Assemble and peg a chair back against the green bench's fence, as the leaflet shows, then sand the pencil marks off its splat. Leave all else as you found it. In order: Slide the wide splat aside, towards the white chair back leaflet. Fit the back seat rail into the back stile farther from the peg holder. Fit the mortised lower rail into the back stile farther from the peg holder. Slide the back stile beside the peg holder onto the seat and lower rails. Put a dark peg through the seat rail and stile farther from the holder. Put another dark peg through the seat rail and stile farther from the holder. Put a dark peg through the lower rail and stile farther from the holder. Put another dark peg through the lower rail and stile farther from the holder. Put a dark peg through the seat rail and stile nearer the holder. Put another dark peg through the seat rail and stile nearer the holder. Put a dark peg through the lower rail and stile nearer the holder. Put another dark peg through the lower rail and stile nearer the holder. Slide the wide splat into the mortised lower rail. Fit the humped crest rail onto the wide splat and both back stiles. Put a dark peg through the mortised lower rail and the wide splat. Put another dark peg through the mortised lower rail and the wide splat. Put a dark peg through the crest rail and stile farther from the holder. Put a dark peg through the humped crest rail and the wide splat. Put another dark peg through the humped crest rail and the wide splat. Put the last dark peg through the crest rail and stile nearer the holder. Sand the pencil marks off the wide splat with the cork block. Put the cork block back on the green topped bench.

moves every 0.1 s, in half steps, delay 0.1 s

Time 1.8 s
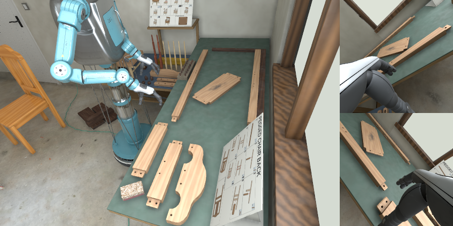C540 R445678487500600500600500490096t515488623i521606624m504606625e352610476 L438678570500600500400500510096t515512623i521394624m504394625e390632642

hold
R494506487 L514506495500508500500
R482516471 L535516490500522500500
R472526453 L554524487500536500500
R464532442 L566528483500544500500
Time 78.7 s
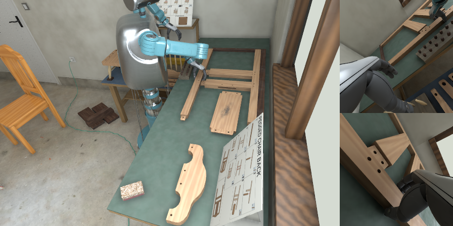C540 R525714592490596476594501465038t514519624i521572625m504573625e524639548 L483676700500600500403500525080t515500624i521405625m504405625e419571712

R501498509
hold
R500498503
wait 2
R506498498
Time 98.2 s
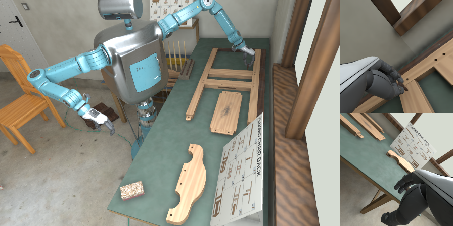C540 R392677438500600500591500460064t515507624i521586625m505586625e311623488 L609691584500600501402500521002t514460624i525441626m506447625e542589610

Le491526543
Le489532547
Le486542554
Le483552556
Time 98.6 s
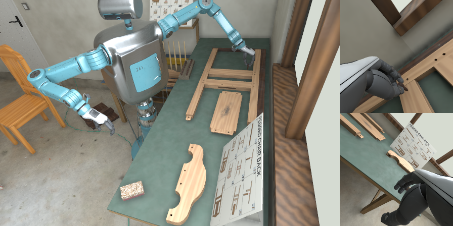C540 R392677438500600500591500460064t515507624i521586625m505586625e311623488 L609691584500600501402500520002t514461624i525441626m506447625e540595619

Le481558553
Le480562545
Le483554531
Le487540519
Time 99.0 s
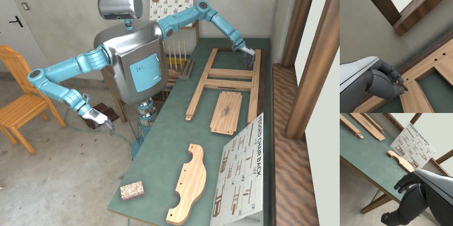C540 R392677438500600500591500460064t515507624i521586625m505586625e311623488 L609691584500600500402500520002t514461624i525441626m506447625e536606630

hold
hold
hold
hold
L523500501e495552506
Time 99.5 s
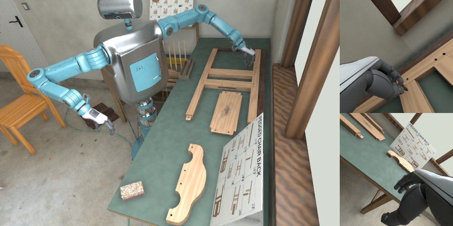C540 R392677438500600500591500460064t515507624i521586625m505586625e311622488 L609691585500600501402500520002t514461624i525441626m506447625e535611632

L545504508e494596499
L560510512t504490497i497512496m500501500
L563512510
L548526506500500500500t505488496i497513495
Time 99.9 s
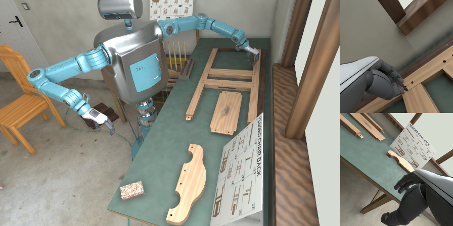C540 R392677438500600500591500460064t515507624i521586625m505586625e311623488 L617691586500600500402500520002t514461624i525441626m506447625e535627631

L531530503t505486495i497514495
L514522502t505485495m500501500
Lt505488496i497513495m501500500
Lt504490497i497511496m500499500
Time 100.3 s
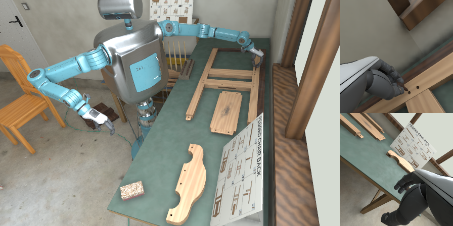C540 R392677438500600500591500460064t515507624i521586625m505586625e311623488 L624697587499600500402499521001t514461624i525441626m506447625e536638623

hold
hold
L502508503
L502516506
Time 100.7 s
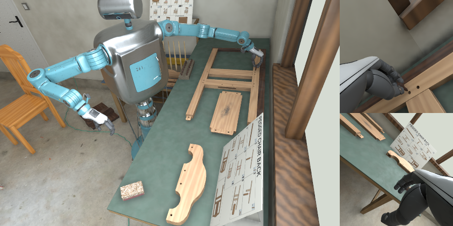C540 R392677438500600500591500460064t515507624i521586625m505586625e311623488 L624697587500600500402499520002t514461624i524441626m506447625e536638623

L499522506
L501522504
L500524500
L500526497
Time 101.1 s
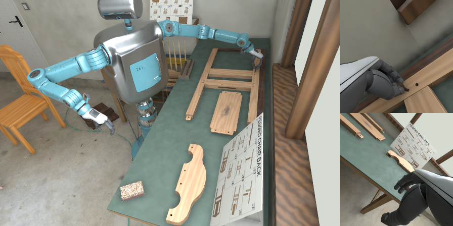C540 R392677438500600500591500460064t515507624i521586625m505586625e311623488 L624701588499600500402499520002t514461624i524441626m506447625e536640622

L500530500
L500526500
L499518498
hold
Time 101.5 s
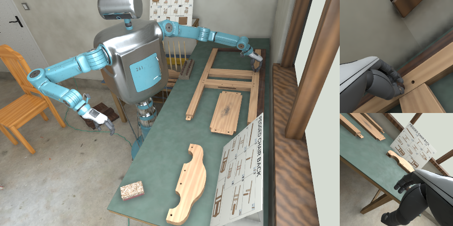C540 R392677438500600500591500460064t515507624i521586625m505586625e311623488 L624706588499600500402499520002t514461624i524441626m506447625e536643620

L502504499t504488496i498512495
Lt505487495i498513495m501500500
Lt505485495m500501500
Lt504488496i498509497
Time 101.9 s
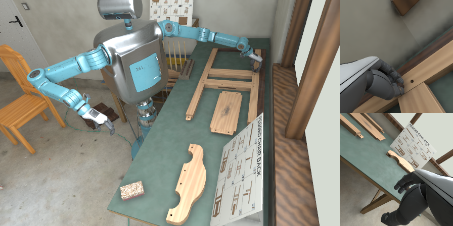C540 R391677438500600500591500460064t515507624i521586625m505586625e311623488 L624707588500600500402500520002t514462624i524442625m506447624e536643620

Lt501496499i499503499m499500500
Lt500501500i499499500m500499500
Lt500501500i499498500m500498500
Lt500502500i500498500m500497500
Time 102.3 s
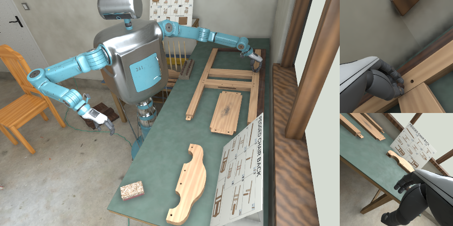C540 R391677438500600500591500460064t515507624i521586625m505586625e311623488 L624707588500600500402500520003t513463625i525442626m506448624e536643620

Lt501502500i500497500m500495501
Lt501506500i500494500m500491501
Lt502508500m501488501
Lt502508500i500497500
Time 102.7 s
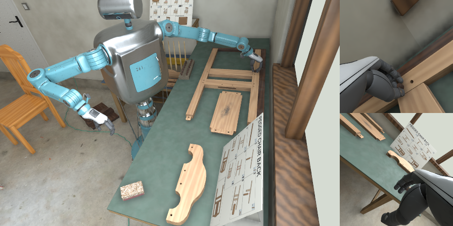C540 R392677438500600500591500460064t515507624i521586625m505586625e311623488 L625707587500600500402500520010t513466625i524438626m506443625e536643620

Lt502505499m501496500
L498496501t501501500
L497470502t500498500m500501500
L492444506500504500500
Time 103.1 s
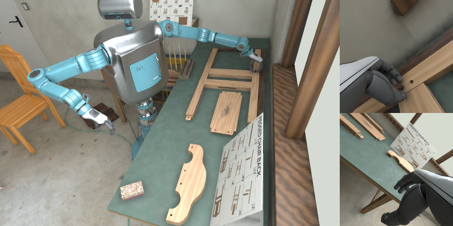C540 R392677438500600500591500460064t515507624i521586625m505586625e311623488 L624707587500600500402500520023t516473624i524435626m507435625e536643620

L475452517500518500500e495436552
L456478528500530500500e489412561
L445492533498536501500e494392551
L446494531498536501500e500382524
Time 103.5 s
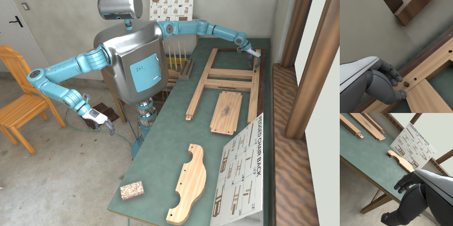C540 R392677438500600500591500460064t515507624i521586625m505586625e311623488 L619699591500600501405500532021t515471625i524435626m507435625e534630630

Re499500498 L451496527500534503500e503400505
Re499498498 L456496531500530500500e496432505
L457498533500528500500
L459498531500528500500
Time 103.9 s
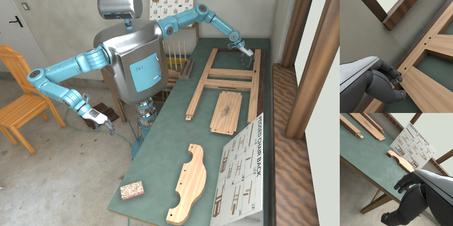C540 R392677438500600500591500460064t515507624i521586625m505586625e311623488 L609698597500600501416500554021t515471625i524435626m507435625e534610633

L456500531500532503500
L448500534500536503500
L443500537500538500500
L441500538500538500500
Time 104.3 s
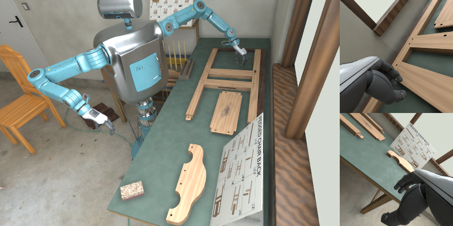C540 R392677438500600500591500460064t515507624i521586625m505586625e311623488 L599698604499600500430499572021t515471625i524435626m507435625e530606638

L432502545500546500500
L411502557500560500500
L393500567501570502500e444514546
L387500572501574502500e439518545
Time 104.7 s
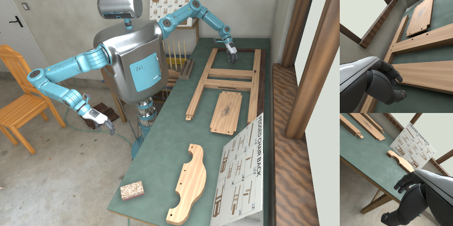C540 R392677438500600500591500460064t515507624i521586625m505586625e311623488 L584697614501600500459500591021t515471625i524435626m507435625e522605646

L388502574500576503500e440524540
L390500572500576503500e444526535
L390502572501574502500
L390502572503574500500
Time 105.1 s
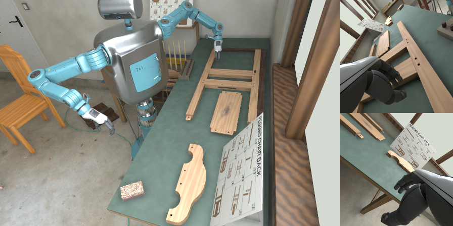C540 R392677438500600500591500460064t515507624i521586625m505586625e311624488 L560697629501600499513501599021t515471625i524435626m507435625e509610655

L388500574504576502500
L389498575502576503500
L392498573501574502500
L396498571503570500500
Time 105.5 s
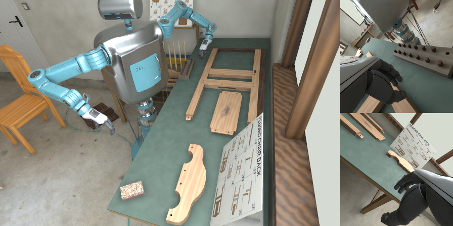C540 R392677438500600500591500460064t515507624i521586625m505586625e311624488 L537698644501600499562500578021t515471625i524435626m507435625e500607659

L413508561503560500500
L441524544503542500500
L467526526503524500500
L488514511
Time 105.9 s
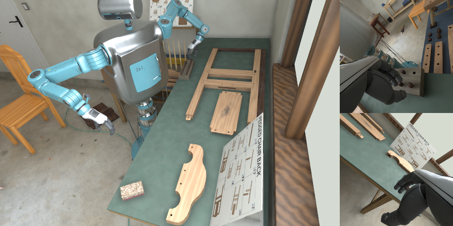C540 R391677438500600500591500460064t515507624i521586625m505586625e311624488 L518700656501600499589500546021t515471625i524435626m507435625e492604661

hold
L501500502501500502500
hold
hold
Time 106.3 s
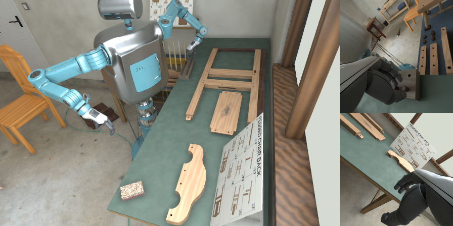C540 R392677438500600500591500460064t515507624i521586625m505586625e311624488 L517702657500600500591500542021t515471625i524435626m507435625e492604661

L498508501
L500518503
L501524502
L501522502t500497500i500504500m500502500
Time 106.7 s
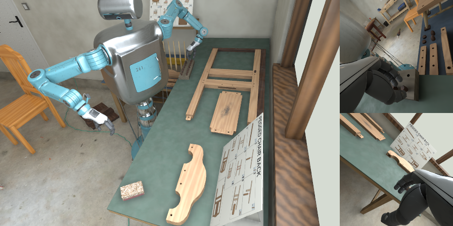C540 R392677438500600500591500460064t515507624i521586625m505586625e311624488 L517704657500600500591500542021t515471625i524435626m507435625e493605661

L501512502t500495500i500506500m500505500
L500504500t500495500
Lt500495500i499506500m500505500
Lt500495500i499506500m500505500
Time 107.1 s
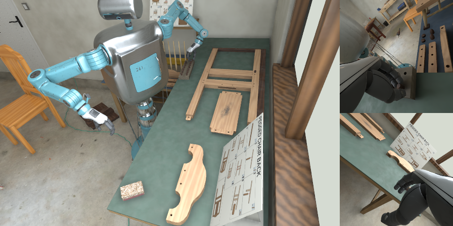C540 R392677438500600500591500460064t515507624i521586625m505586625e311624488 L517707657500600500591500542012t515467625i524440626m507439625e495607661

Lt500495500i500506500m500505500
Lt500499500i500502500m500501500
Lt500493497i499503498m500502498
Lt501487495i498505497m499504497
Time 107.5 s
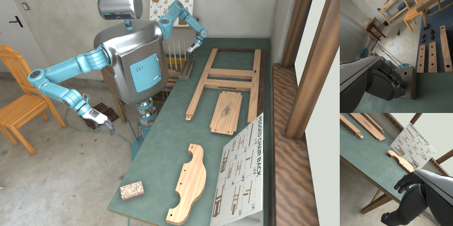C540 R392677438500600500591500460064t515507624i521586625m505586625e311624488 L517707657500600500591500542006t515465625i524444626m507443626e495607661

Lt501483494i498508497m499507497
L500496500t501485495m499507497
L500482500
L500464500i498508497
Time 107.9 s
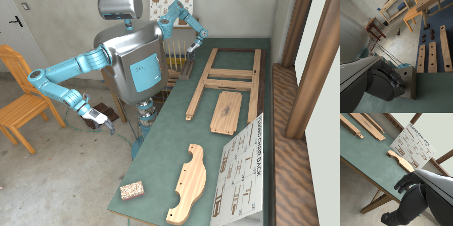C540 R392677438500600500591500460064t515507624i521586625m505586625e311624488 L517707657500600500591500542004t515462624i524444626m506442625e495607661

L502446499
L510438493500494500500
L540454470500474500500
L576476444500452500500
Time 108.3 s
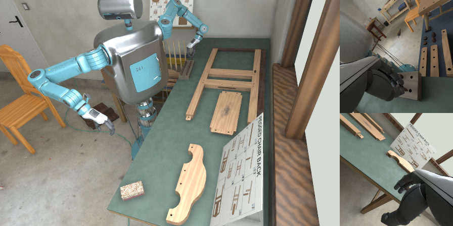C540 R392677438500600500591500460064t515507624i521586625m505586625e311624488 L518696657500600500590500543003t515462624i523445626m506442625e491601661

L600492427500438500500
L607498423500434500500
L609500422499432498500e553520485
L609500422499432498500
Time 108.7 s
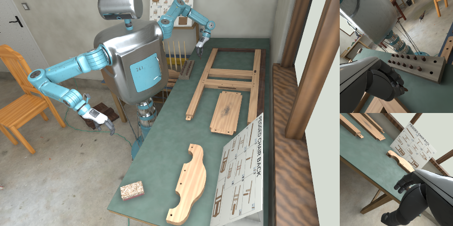C540 R392677438500600500591500460064t515507624i521586625m505586625e311624488 L536693643500600501566500575003t515462624i523445626m506442625e499605659

L609500422500432500500
L609502422499432498500
L608502420500430497500
L608500420500430497500
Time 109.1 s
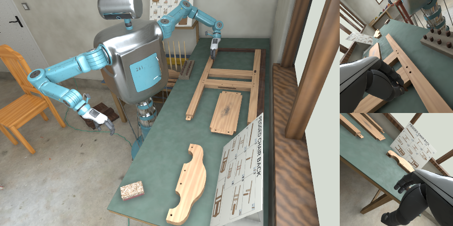C540 R392677438500600500591500460064t515507624i521586625m505586625e311623488 L559693626499600500522500598003t515462624i523445626m506442625e509608655

L609500422499432498500
L609500422499432498500
L609500422500430497500
L609500422500432497500
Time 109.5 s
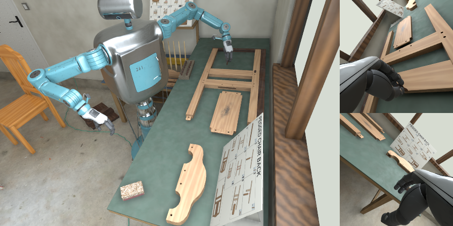C540 R392677438500600500591500460064t515507624i521586625m505586625e311623488 L582693609499600500472500596003t515462624i523445626m506442625e519610648

L604500425500436497500
L599502428500438497500
L596500431500440497500
L594500432500440497500
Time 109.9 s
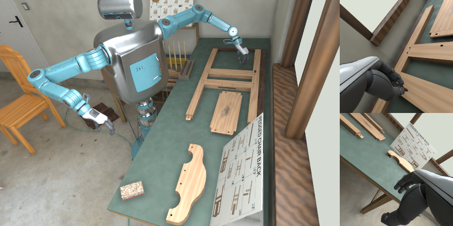C540 R392677438500600500591500460064t515507624i521586625m505586625e311623488 L604693593499600500431499572003t515462624i523445626m506442625e531613638

L580510444502450496500
L557526460502464496500
L531526478500480497500
L514514492500492497500
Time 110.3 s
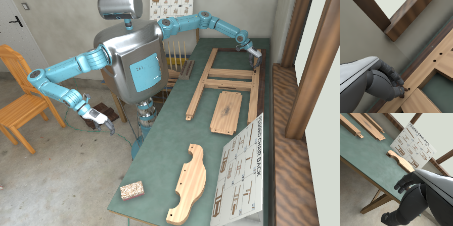C540 R392677438500600500591500460064t515507624i521586625m505586625e311623488 L620695581499600500410499544003t515462624i523445626m506442625e540622624

hold
hold
L498502501
hold
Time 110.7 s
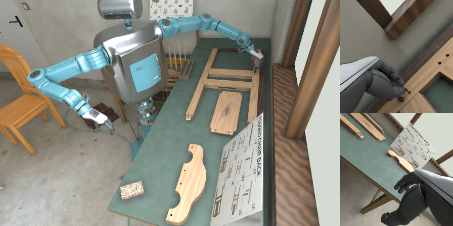C540 R392677438500600500591500460064t515507624i521586625m505586625e311623488 L622697580500600500408500540003t515462624i523445626m506442625e541623622

L501502502
L501510502
L501518502
L501520502t502487495m500508496
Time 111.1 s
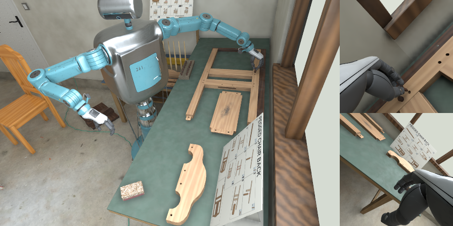C540 R392677438500600500591500460064t515507624i521586625m505586625e311623488 L622698580500600500409500540003t515462624i523445626m506442625e541623622

L501520502
L501524502
L500528500
L500528500
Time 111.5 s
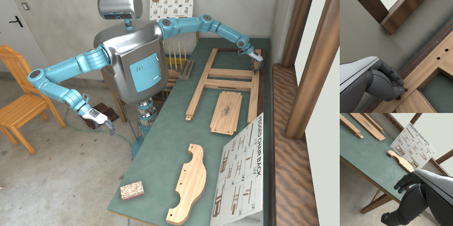C540 R392677438500600500591500460064t515507624i521586625m505586625e311623488 L622703580500600500409500540003t515462624i523445625m506443625e541626620

L498526501
L501516502
hold
hold
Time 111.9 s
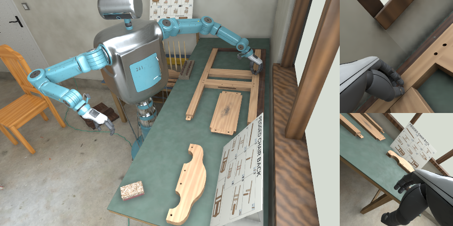C540 R391677438500600500591500460064t515507624i521586625m505586625e311623488 L622707580500600500409500541003t515463624i523445625m506443624e541628619

Lm500506497
Lt501494498i499503499m500503499
Lt500501500i500499500m500499500
hold
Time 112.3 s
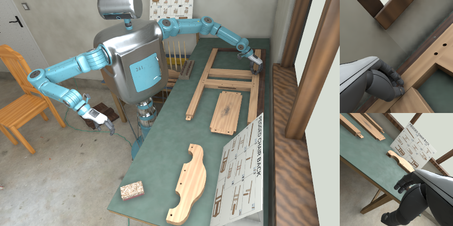C540 R391677438500600500591500460064t515507624i521586625m505586625e311623488 L622707580500600500409500541004t515463624i523445625m506443624e541628618

Lt500501500i500498500m500498500
Lt500502500i500498500m500498500
Lt500503500i500496500m500496500
Lt500507500i500491500m500494500
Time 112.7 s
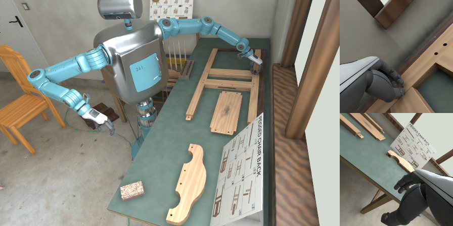C540 R392677438500600500591500460064t515507624i521586625m505586625e311623488 L622707580500600500409500541008t515465624i524443625m506441625e541628618

Lt500507500i500490500
Lt499507501i500491500m500498501
Lt499506501i500494500
L497480500
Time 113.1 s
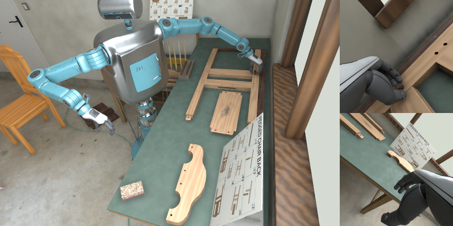C540 R392677438500600500591500460064t515507624i521586625m505586625e311623488 L622707581500600500409500540021t515471624i523434625m506436625e541628619

L494450502501504502500t500503500i500502500
L467444519500520500500t500498500i500504500
L424464546500542500500t500497500
L399484561500556500500t500497500
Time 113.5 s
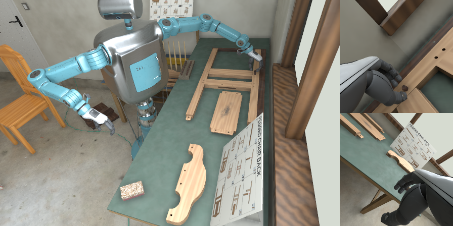C540 R392677438500600500591500460064t515507624i521586625m505586625e311623488 L619700582500600500411500546025t515474625i523433625m506436625e539623624

L397494562500558500500
L397498562498558501500
L391500564500562503500t500499500m500499500e444478559
L384498569500566503500e438492558
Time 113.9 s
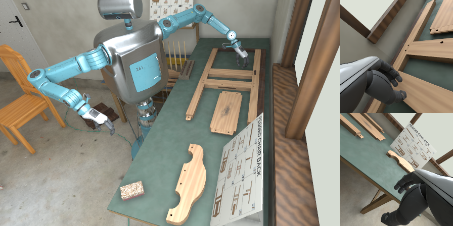C540 R392677438500600500591500460064t515507624i521586625m505586625e311623488 L598698595501600501437500577021t515471625i523435625m506436625e529611639

L375502573498572504500e436492552
L376502574500570503500
L381500571498568501500
L381500571500568503500
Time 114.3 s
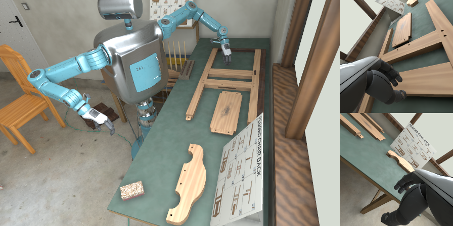C540 R392677438500600500591500460064t515507624i521586625m505586625e311623488 L573698610501600501480499598021t515471625i523435625m506435625e516609651

L380500572500570503500
L380500572500570503500
L380500572501568502500
L380500572501568502500
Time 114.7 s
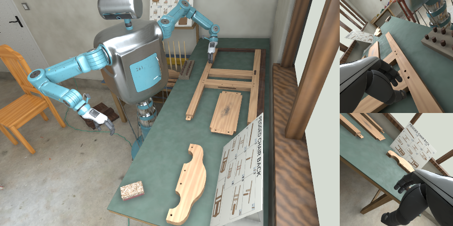C540 R392677438500600500591500460064t515507624i521586625m505586625e311623488 L548697625501600500530500596021t515471625i523435625m506435625e504606657

L380498572501568502500
L382498573501568504500e460466506
L384500571502566503500
L395506563501560502500
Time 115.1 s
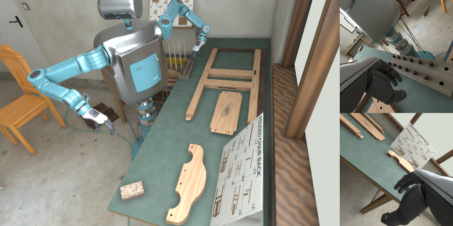C540 R392677438500600500591500460064t515507624i521586625m505586625e311623488 L523697640501600500571499570021t515471625i523435625m506435625e493600660

L421520548501546502500
L450528530500528503500
L479520515501514502500
hold
